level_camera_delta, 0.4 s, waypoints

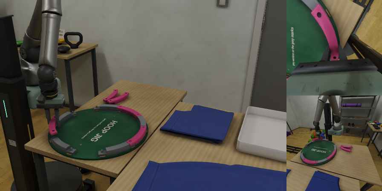R -399 640 1162, 0 100 0, -100 0 -1, 25. Camera 685, 0 41 91, 100 0 0

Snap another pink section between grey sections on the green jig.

R500513500494501498475
